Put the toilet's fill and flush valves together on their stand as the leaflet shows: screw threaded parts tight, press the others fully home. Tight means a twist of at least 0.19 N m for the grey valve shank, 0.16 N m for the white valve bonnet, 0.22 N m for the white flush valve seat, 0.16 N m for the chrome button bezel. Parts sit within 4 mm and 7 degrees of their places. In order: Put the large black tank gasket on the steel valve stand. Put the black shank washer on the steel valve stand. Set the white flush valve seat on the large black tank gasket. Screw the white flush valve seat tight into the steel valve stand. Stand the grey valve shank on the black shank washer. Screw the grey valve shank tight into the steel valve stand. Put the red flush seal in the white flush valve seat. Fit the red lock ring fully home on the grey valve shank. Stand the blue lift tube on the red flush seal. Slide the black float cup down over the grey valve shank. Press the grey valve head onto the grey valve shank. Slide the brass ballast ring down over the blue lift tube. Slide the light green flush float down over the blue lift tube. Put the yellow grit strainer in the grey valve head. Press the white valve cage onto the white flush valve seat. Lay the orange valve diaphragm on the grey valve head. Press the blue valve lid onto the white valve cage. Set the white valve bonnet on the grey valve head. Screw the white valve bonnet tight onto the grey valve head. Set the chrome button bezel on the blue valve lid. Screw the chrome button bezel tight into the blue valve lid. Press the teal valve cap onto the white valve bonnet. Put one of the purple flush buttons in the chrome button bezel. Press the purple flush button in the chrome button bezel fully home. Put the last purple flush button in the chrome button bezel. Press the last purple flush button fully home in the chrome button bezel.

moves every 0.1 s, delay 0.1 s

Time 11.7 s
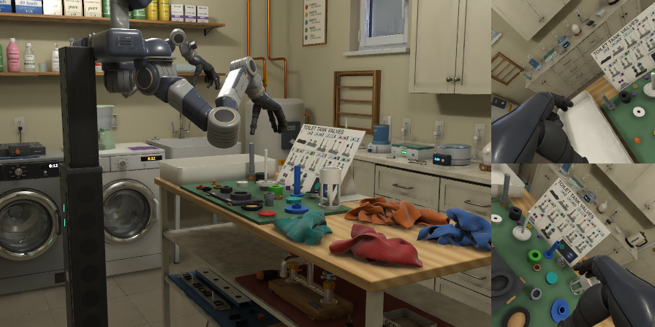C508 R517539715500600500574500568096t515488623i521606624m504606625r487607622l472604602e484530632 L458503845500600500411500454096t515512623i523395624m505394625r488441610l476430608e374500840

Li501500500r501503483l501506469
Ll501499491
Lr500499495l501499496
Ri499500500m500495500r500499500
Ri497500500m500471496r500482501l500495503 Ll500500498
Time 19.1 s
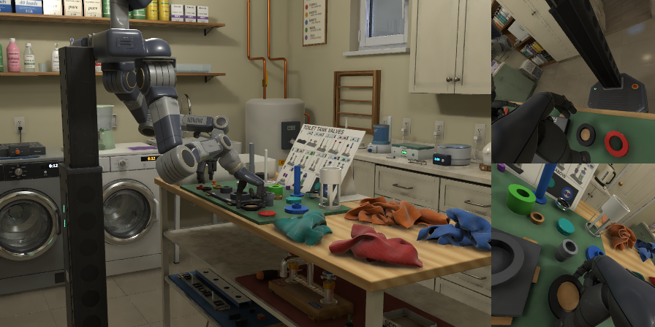C508 R506603711500600500599500512050t515500625i515587625m506544572r490540564l479539558e450556634 L461595791500600500539500592067t515494625i523413626m506413625r490460567l478461560e400541823

Ri501491500m500500497r500500497l501501497
Rm500500497
Rm500500497r500500497l500500498
R498500500m500500497r500500497l500500498
Rm500500497l500500498
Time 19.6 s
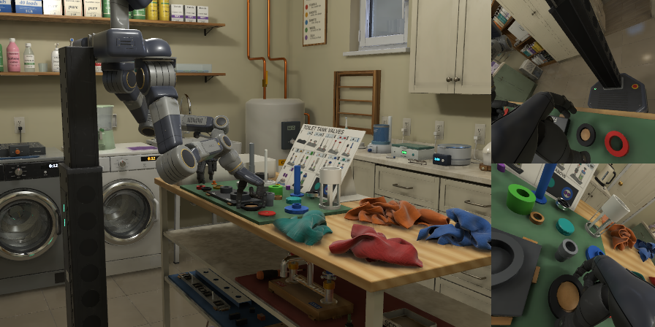C508 R506603711500600500599500512049t515501625i515587625m506544568r490540560l479540554e450556634 L461595791500600500539500592067t515494625i523413626m506413625r490460567l478461560e400541823

Rm500500497r500501498l500501498
hold
Rt500505500m500501498l500501499
Rr499501499l500501499
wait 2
Rr500502499
R498497500
R498484501500499500500
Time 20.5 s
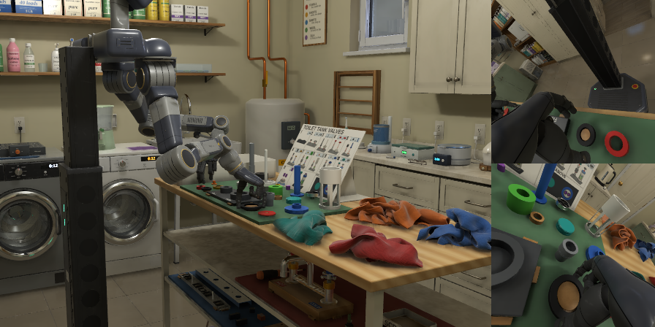C508 R506603711500600500599500512050t515501625i515587625m506545563r490542556l478542551e450556634 L461595791500600500539500592067t515494625i523413626m506413625r490460567l478461560e400541823

R497470503500497500500
R495467513500492500500
R492472524500487500500
R491481531500485500500t501507501i500493500
R491489532500485499500
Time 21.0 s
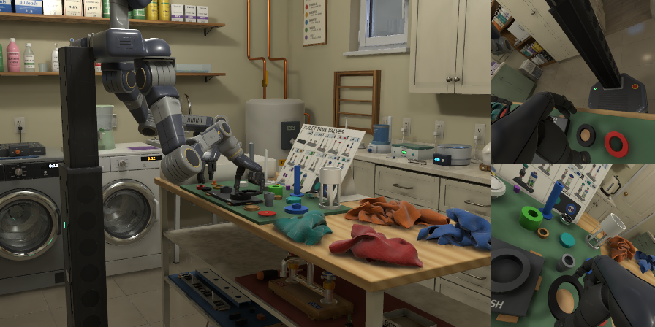C508 R504591717499600500597501523050t515500625i515586626m506545563r490543556l478542551e454557637 L461594791500600500539500592067t515494625i523413626m506413625r490460567l478461560e400541823

R490495532500484499500t501509501i500492500
R490499532500484500500
R489503534501484500500
R489506535501485500500e517499518
R492512527500490500500e512499514
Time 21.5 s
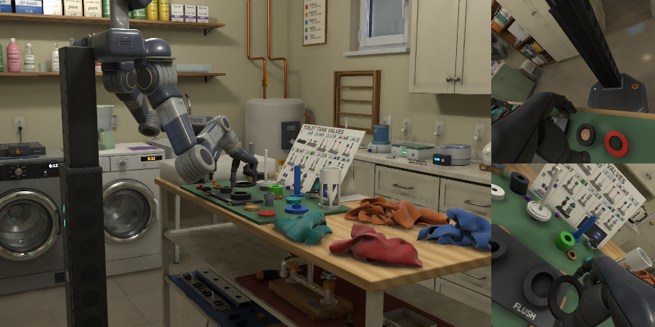C508 R499589735500600500586500551050t516500625i515586625m506545563r490543556l478542551e463558646 L461595791500600500539500592067t515494625i523413626m506413625r490460567l478461560e400541823

R494516517500494500500
R497511507
hold
L499499499
R499499499501500500500t499508501
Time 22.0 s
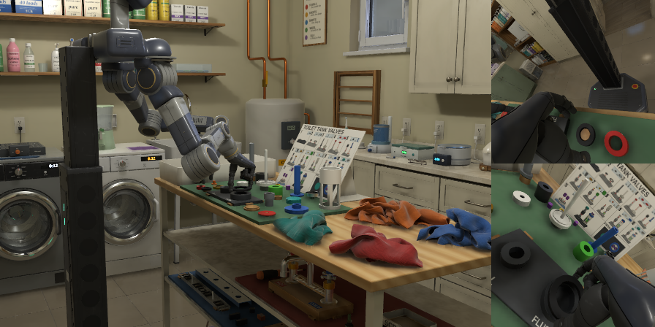C508 R497594744500600499580501560050t516500625i515586625m506545563r490543556l478542551e466558651 L461595791500600500539500592067t515494625i523413626m506413625r490460567l478461560e400540823

hold
hold
R499504500
R499507500
R500507500
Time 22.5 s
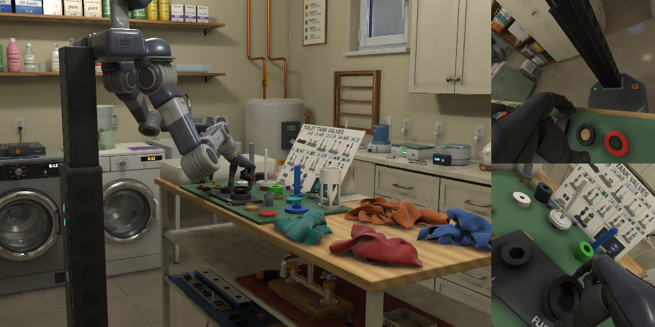C508 R497595744500600500580500560050t515500625i515586625m506545563r490543556l478542551e465558651 L461595791500600500539500592067t515494625i523413626m506413625r490460567l478461560e400540823

R500504500
hold
R499500499
hold
hold
Rt500506500i500493500 L499512499t500496500i500503500m500504500
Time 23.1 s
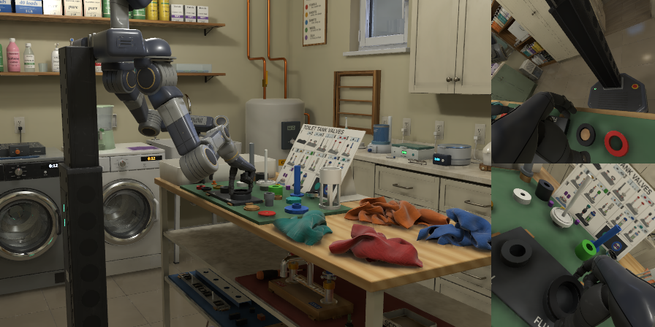C508 R497597744500600500580500560050t515500625i515586625m506545563r490543556l478542551e465558651 L461594791500600500539500592067t515494625i523413626m506413625r490460567l478461560e400540823

Rt500502500i500498500 L499523498i500504500m500505500
R499499499t500499500i500501500 L499521498t500496500i500504500m500505500
R499496499t500498500i500502500 L499513499t500496500i500504500m500505500
R499485499t500497500i500503500 L499506499t500496500i500504500m500504500
R499477500t500496500i500504500 Li500504500
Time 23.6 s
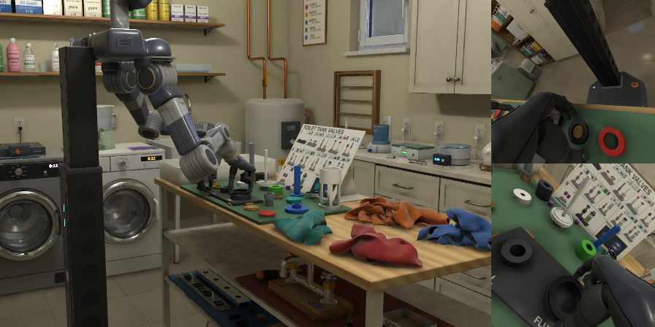C508 R497596744500600500580500560053t515498625i515587625m506545563r490543556l478542551e465558651 L461603791500600500539500592057t515490625i523417626m506418625r490460567l478461560e401543821

R499483500t500495499i500511500m500499505r500498503l500498504 Lt500497500i500502500m500502500r500500499l501500499
Rt500497500m500500506r500497504l500499503 L499499500t500485498i500507499m500508498r500500497l501500498
Rt500501500m500500506r500499505l501498506 Lt500497500i500502500m500502500r500500499l500500499
Rt500502500m500500506r500499503l501499504 Lt500502500i500499500m500498500r500500501
Rm500499505l500500503 Ll500500501
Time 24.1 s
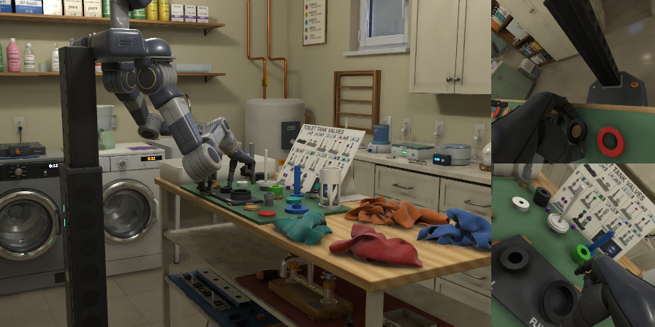C508 R497590744500600500580500560064t515493624i515599625m506544569r490541560l478540555e467557652 L461603791500600500539500592039t515479624i523424625m506425624r490460565l479461559e401543821

Rr500500502l500500502 Lr500500501
Rt500499500r500500502l500500502 L499499499
Rr500500502
Rr500500502 L499499499
Rr500500502
R499499499r500500502
hold
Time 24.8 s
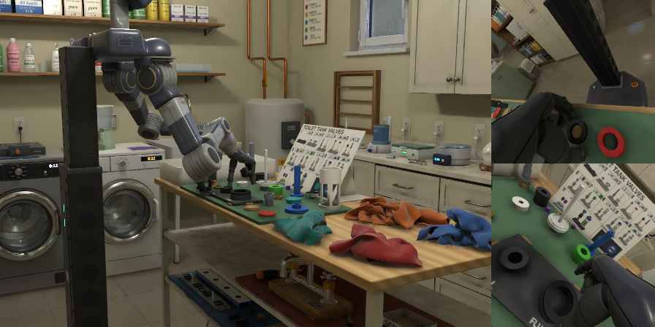C508 R497590744500600500580500560062t515494624i515599625m506543574r490540566l478539559e467557652 L461603791500600500539500592050t515485624i523421625m506421625r490460566l479461559e400543821

Lt500494500i500505500m500505500
hold
Li500505500m500505500
Lt500496500i500505500m500505500
Lt500496500i500505500m500505500
Lt500501500i500505500m501500500
Lt500497500i500501500m500501500
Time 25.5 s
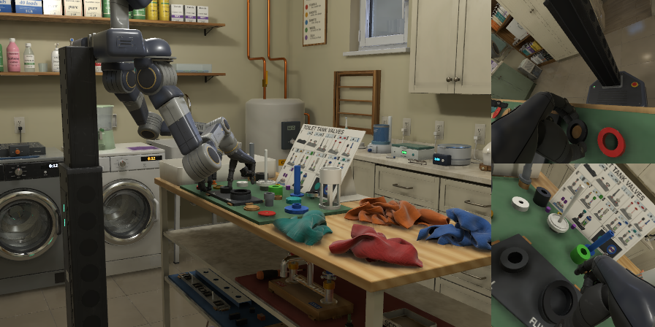C508 R497590744500600500580500560062t515494624i515599625m506543574r490540566l478539559e467557652 L461603791500600500539500592037t515480625i523428626m506427625r490460566l479461559e400543821

Lt500492498i500502499m500502499r500500498l500500499
Lt500490498m500503499r500500497l501500497
Lt500494499
Lt500494499i500504499m500504499r500500497
Lr500500497l500500498
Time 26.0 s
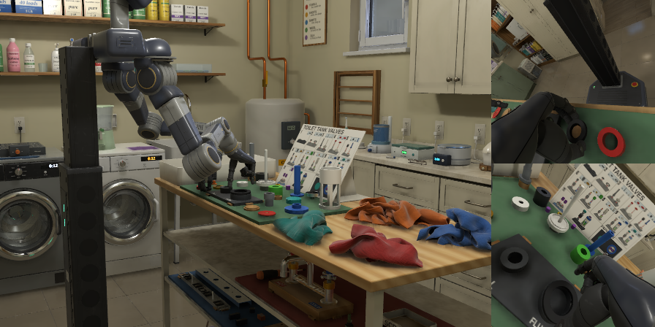C508 R497590744500600500580500560062t515494624i515599625m506543574r490540566l478539559e467557652 L461603791500600500539500592035t515478624i524428625m507427625r490460564l479461557e400543821

Ll500500498
Lr500500497l500500498
Lt501493499i499503500l500499498
R501491502501499500500t500496499i500504499 L500491498500498500500m500504499r500499498
R505475508502499501500e518492509 L503476495500493500500l500499498e498494506
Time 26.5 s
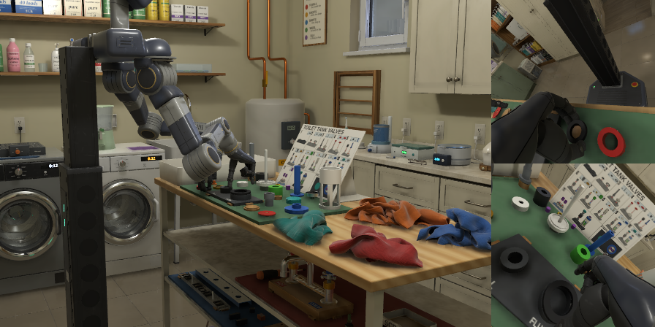C508 R497590744499600500580500560062t515494624i515599625m506543574r490540566l478539559e467557652 L461603791500600500539500592034t515478624i524429625m507429625r490460560l479460554e400543821

R509464518504498503500e529486517 L508470491500485500500r500499498
R513462528506497505500t500499500e533483523 L514478485500475500500t501493499i500504499l500499499
R516464534507496506500e532480526 L518487481500468500500r499499498l500499499
R518466537508495506500e529479526 L519491482500466500500t500491498m499504499
R520469539509495507500e525478527 L518493482500466499500r500499499
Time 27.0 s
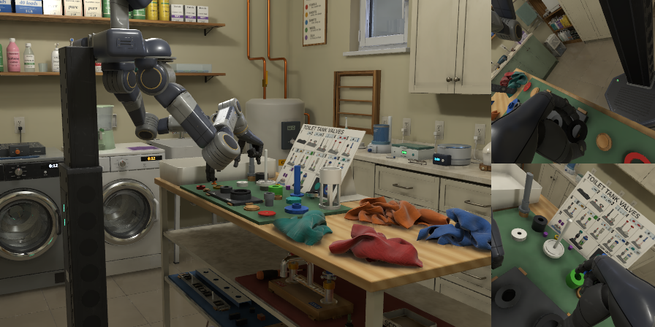C508 R504571758491599509576501564068t515490624i515603624m506543574r490540566l478539559e481550661 L468592784499600500499500600033t516478624i524430625m507429625r490459557l478458552e397544821

R520472541509496507500e522479528 L517494482500465499500r500499499l500500499
R521474542509496507500e519479530 L517495481500465500500
R521477543509496507500e515479531 L519497480500466500500
R522481544508496507500e512478534 L519502481500471499500
R523485545507497506500e509477537 L515510484500478499500
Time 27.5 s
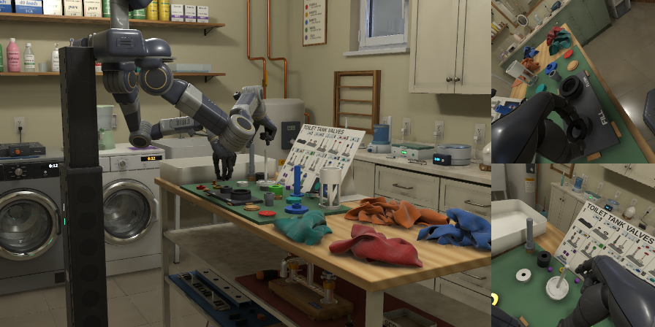C508 R514557782476594523570501571067t515490624i515603624m506543574r490540566l478539559e493538677 L479590774499600500439500579033t515477624i524430625m506429625r490458556l478458551e392551815

R520495537505498504500 L508512489500487500500
R513510524503499502500 L503506495
R506516511
R502510502 L499499499500500499500
hold
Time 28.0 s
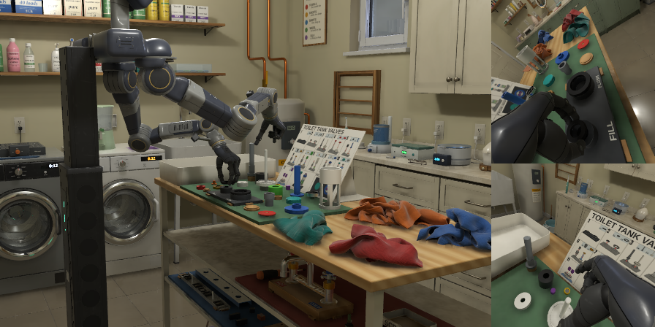C508 R522558797470591527568501573067t515490624i515603624m506543574r490540566l478539559e494531691 L482593771500600500427500569032t515477624i524430625m506429625r490458556l478458551e392555811

hold
hold
R500500499
hold
L499500500
hold
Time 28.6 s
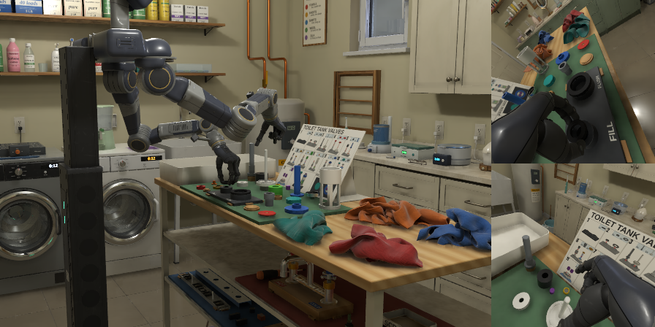C508 R522558797470591527568500573067t515490624i515603624m506543574r490540566l478539559e494531691 L482593771500600500427500568032t515477624i524430625m506429625r490458556l478458551e391555810

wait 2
L498503498
L497507498
hold
L499502499
hold
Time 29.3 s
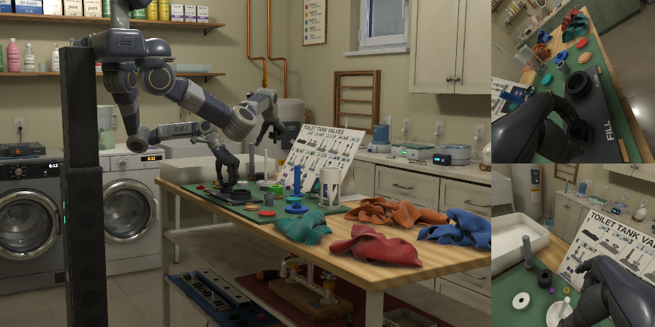C508 R522558797470591527568500573067t515490624i515603624m506543574r490540566l478539559e494531691 L481595771500600499427500568032t515477624i524430625m506429625r490458556l478458551e390556809

L499500499
hold
Lt501493499i499505499m501504499
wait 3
L499499499
hold
hold
R499520499
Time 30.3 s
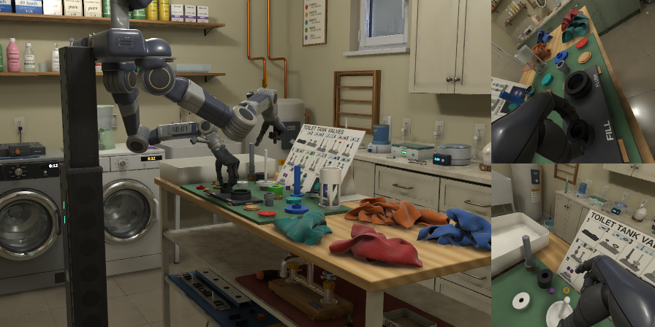C508 R522558797470591527568500573067t515490624i515603624m506543574r490540566l478539559e494531691 L481595771500600500427500568033t516477624i523430625m507429625r490458556l478458551e390556809

R499540499
R499549499
R500548499e489515501
R499549499e490513502
R499545499e490511504
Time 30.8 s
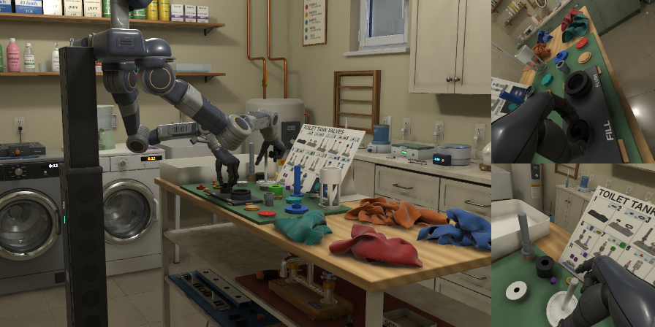C508 R522580797470591527568501573067t515490624i515603624m506543574r490540566l478539559e489539691 L481595771500600500427500568033t516477624i523430625m507429625r490458556l478458551e390556809

R499528499e493507504
Re498501502
hold
hold
hold
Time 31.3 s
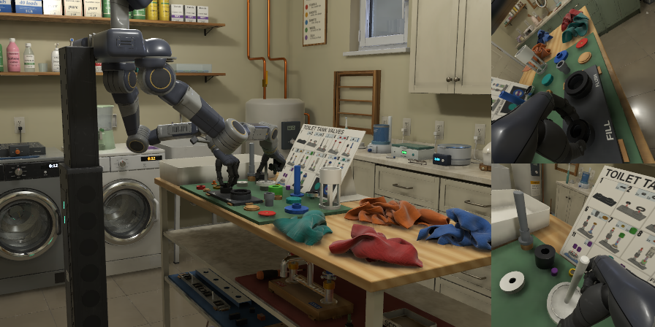C508 R522590797470591527568500573067t515490624i515603624m506543574r490540566l478539559e487542692 L481595771500600500427500569033t516477624i523430625m507429625r490458556l478458551e390556809

hold
R499512499t500505501i500495501 Lt500496500i500502500m500502500
R499523499 Lt501500500i500501500m500501500
R499522499t500502500 L499498499t500501500i500498500m500498500
R499512500t500505501i500493501m500500499r500500499l501500499 L499496499t500503500i500497500m500497500
R499506499t500501500i500498500m500500501r500500501l501500500 L499486499t500503500i500496500m500496500
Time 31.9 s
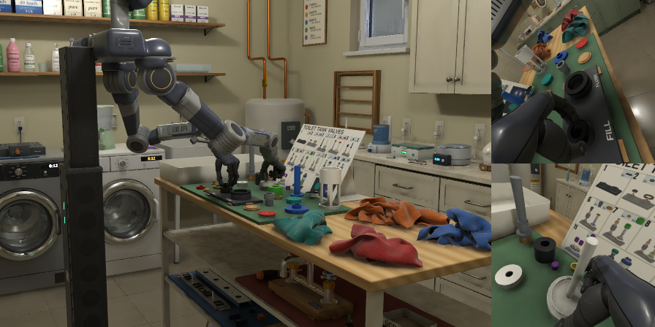C508 R522598797470591527568501573061t515495625i515598625m506543574r490540566l478539559e485543693 L481595771500600500427500568036t516479624i523429625m507428625r490458556l478458551e390556809

Rt500505501i500495501m500500499r500500499l500500499 L499477499t500507500i500492500m500492500r500501502l500501501
Rt500499499i500504499m500500501r500500501l500500501 L499482499t499508500i500491500m500492500r500503503l501503503
Lm499493500r500502506l500501504
Ri500504499 Lr500501504l501501503
Lr500500503l500499504
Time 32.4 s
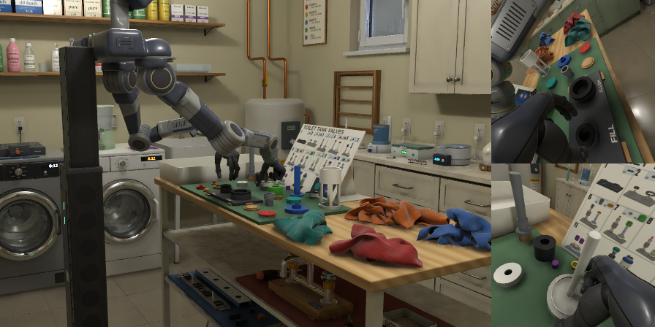C508 R522599797470591527568500573058t515497624i515597625m506543574r490540566l479539559e484543694 L481588770500600500427500569054t515488625i523419625m507418625r490460561l478460554e392554811

Rt500504500i500495500 Lr500500502l501501504
Rt500506500i500494500 Lr500500502l501501504
Ri500494500 Lr500500502
Rt500505500i500494500 Lr500500502
Ri500496501r500500499 Lr500500502
Rt500509501i500491501m500500498r500500498l500500498
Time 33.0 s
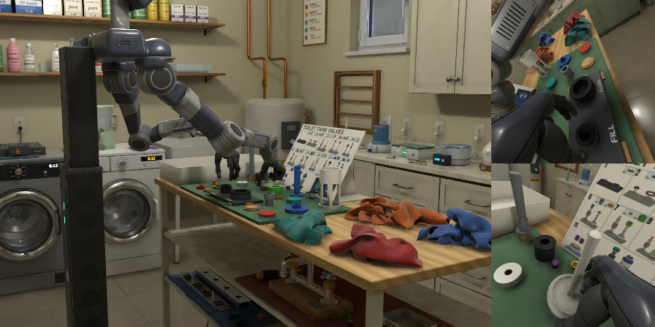C508 R522599797470591527568500573052t515501624i515592625m506543574r490540566l479539560e484544694 L481589771500600500427500569056t515488624i524418625m506418625r490460565l479461559e392554811

Rt500514501i501487501m500500497r500500497
Rt500514501i501486501m500500497r500500497l501500497
Rt501514500i501486500m500500497r500500497
Rm500500497r500500497l501501498
Rm500500497r500500497l500500498
Rm500500497r500500497l500500498
hold
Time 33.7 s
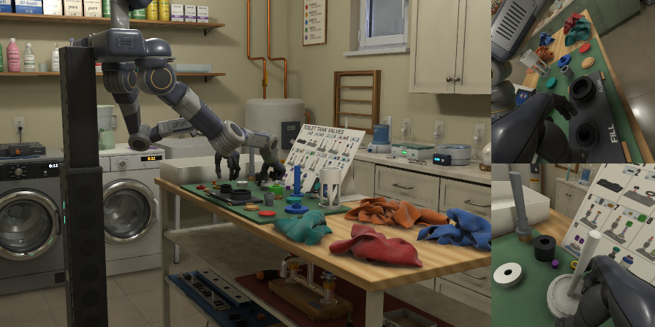C508 R522599797470591527568500573050t515502624i515591625m506543569r490540561l479540555e484544694 L481589771500600500427500569056t515488624i524418625m506418625r490460566l479461559e392554811

R499496498501499500500m500500497r500501497l500501498 L500496500501499500500t500496500i500504500m500504500
R498484492501493500500 L502482506501497500500t500495500i500505500m500505500
R498473485500485500500m500500497l500501498 L505468515500494500500t500495500i500505500m500505500
R495473477500476500500 L508463526500491500500t500496500i500505500m500505500
R490479472500469500500m500501498r499501499l500501498 L511464535500488500500t500496500m500504500
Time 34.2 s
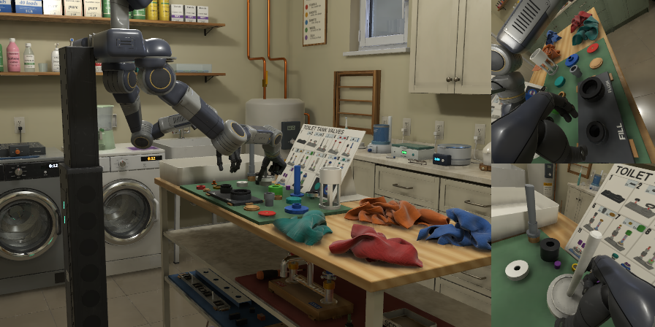C508 R521592793467591523556500583050t516502624i515591625m506543564r490541558l479541552e486543691 L483579775500600500423500564046t515484625i523423625m506423625r490460566l479461559e394552814

R488483472500466500500 L513468541500486500500i500501500m500502500
R487487474500466501500 L513471544500485500500i500501500m500501500e507481517
R487489476500466501500m500501499r500501499 L514474546500484500500t500497500i500502500m500502500e507480516
R486491477500465500500 L515476548500483500500t500500499i500499500m501500500
R486492477500465500500 L515479548500483500500t500500499i501500500m501500500
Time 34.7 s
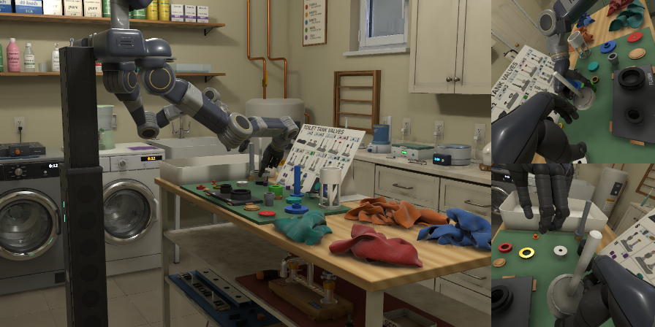C508 R515585778460592499498500600051t516502624i515591625m506545563r490542556l478542551e491537691 L491563799500600500408500540038t515480625i523427625m506427625r490460566l479461559e397543822

R485493477500465501500 L514480548501482500500t500501500i500499500m500499500
R485493477500465501500 L515482548501482500500
R484493477500466500500 L515483549500483499500
R484494476499466500500 L515485550501485499500e512479509
R483495475499465500500 L516488550501486500500e514477508
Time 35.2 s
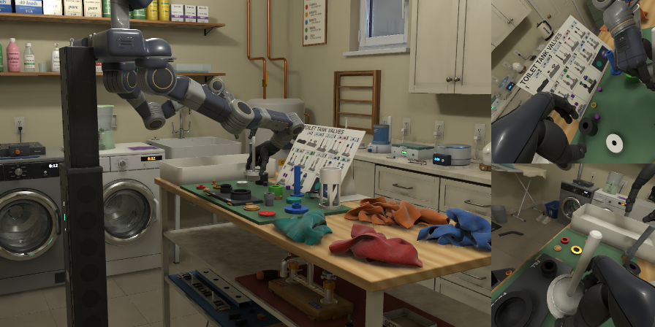C508 R508583766468592476439500579051t516502624i515591625m506545562r490542556l478542551e492527703 L500554826500600499400500508040t515480624i524426625m506426625r490460566l479461559e402534827

R482495474499465500500 L516493550501487500500e516479505
R481496471500466500500 L515499547501489499500
R479499468500466501500e501510489 L511510533501492499500
R478503466499467500500e504510485 L506519517501496500500
R482510472499474500500t499515501r500501500e501509489 L502514505
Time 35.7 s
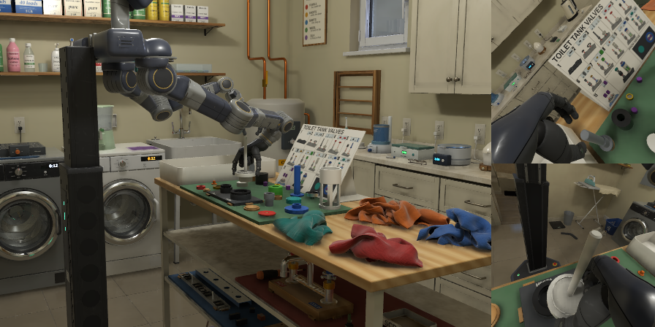C508 R500582751489592462404500527051t516502624i515591625m506545562r490542556l478542551e491527704 L508555850500600499401500489040t515480624i523426625m506426625r490460566l479461559e409524830

R487516481499483501500e497508497 L499505500
R493512490499492501500
hold
hold
R499499498
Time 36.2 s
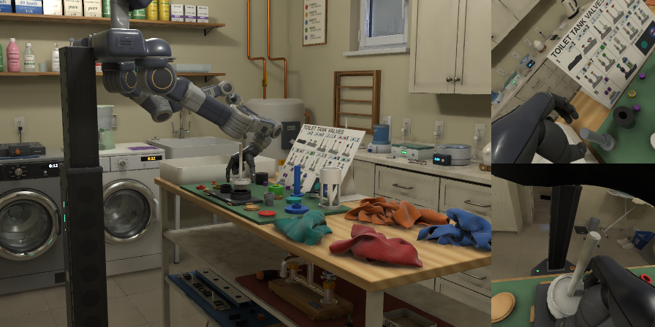C508 R496587745498591459400500505051t514502625i515591625m506545562r490543556l478542551e491530700 L508557851500600500401500488040t515480624i523426625m506426625r490460566l479461559e409526829

Rt502514500
hold
hold
L499498498
hold
L500498498
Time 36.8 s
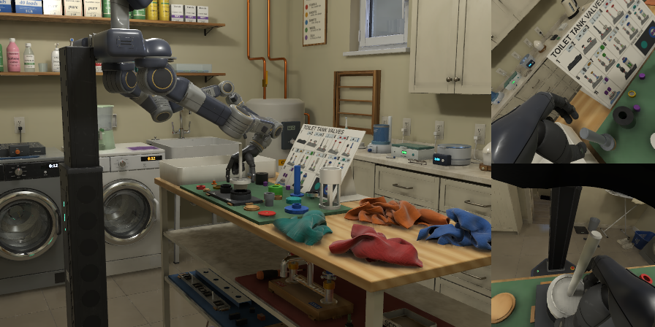C508 R495587744497591459400500506051t515502624i515591625m506545562r490543556l478542551e491530700 L508557851500600500401500488040t515480624i523426625m506426625r490460566l479461559e409526829

L500499498
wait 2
R500500498
R500503498
R500505498
R500505498
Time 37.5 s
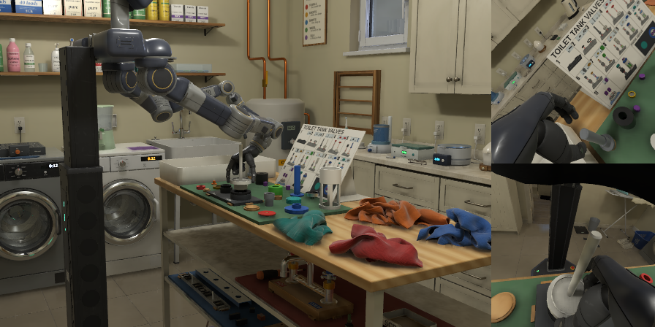C508 R496588744497591459400500506051t515502624i515591625m506545562r490543556l478542551e491531700 L508557850500600500401500488040t515480624i523426625m506426625r490460566l479461559e410526829

R500504498
R499505499
R499505499
R499506498t498514500
R499505498
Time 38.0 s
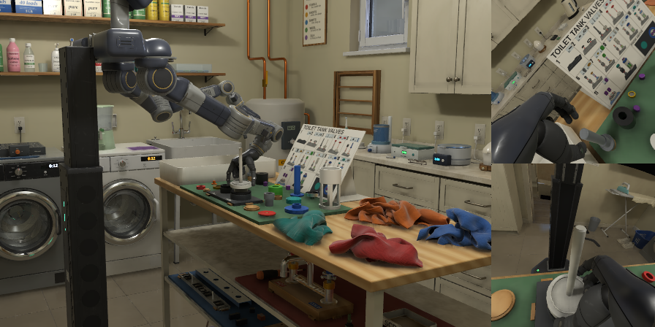C508 R496591744497591459400500506051t517502624i515591625m506545562r490543556l478542551e490531701 L508557850500600500401500488040t515480624i523426625m506426625r490460566l479461559e410526829

R499505499
R499504499
R499503498
hold
hold
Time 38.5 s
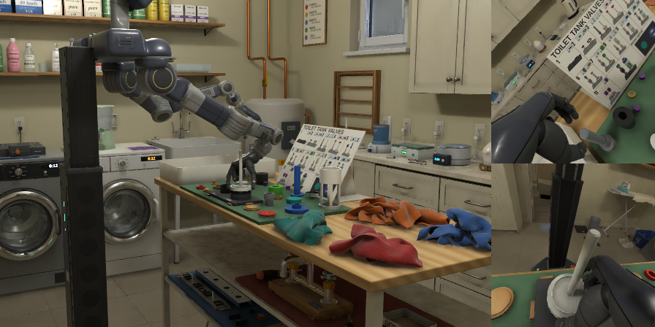C508 R496593744498591459400500506051t515502624i515591625m506545562r490543556l478542551e490532702 L508557850500600500401500488040t515480624i523426625m506426625r490460566l479461559e410526829

L500499498500499500500
hold
hold
Re501496502
Re504492502
